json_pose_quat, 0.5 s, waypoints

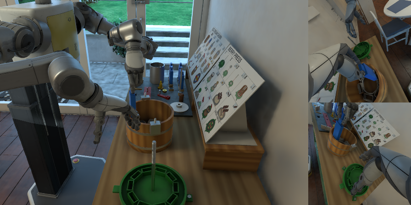R 461 -409 1055, 0 0 -100, 68 73 0, 104, tips 9 -10 133, 25 112 135, 6 113 135, -11 113 131. L 451 -139 1065, 0 0 -100, -35 94 1, 11, tips 15 -31 134, 16 -68 135, 7 -49 67, -11 -47 60. Base. Camera 653 -925 1463, -12 86 -50, 99 15 2
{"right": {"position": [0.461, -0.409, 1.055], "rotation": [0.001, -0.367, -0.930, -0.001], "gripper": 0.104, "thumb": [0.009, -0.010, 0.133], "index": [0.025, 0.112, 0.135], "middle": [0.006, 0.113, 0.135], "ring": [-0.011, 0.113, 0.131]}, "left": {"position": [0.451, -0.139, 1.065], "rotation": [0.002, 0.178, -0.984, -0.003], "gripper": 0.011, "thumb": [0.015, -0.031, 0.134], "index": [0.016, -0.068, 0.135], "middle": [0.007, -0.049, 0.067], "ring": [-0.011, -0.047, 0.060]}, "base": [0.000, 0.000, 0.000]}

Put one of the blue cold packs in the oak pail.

{"right": {"position": [0.461, -0.408, 1.055], "middle": [0.007, 0.113, 0.135]}, "left": {"position": [0.451, -0.140, 0.989], "gripper": 0.000, "thumb": [0.013, -0.042, 0.131], "index": [0.018, -0.057, 0.132], "middle": [0.007, -0.049, 0.068], "ring": [-0.011, -0.046, 0.061]}, "base": [0.001, 0.000, 0.000]}
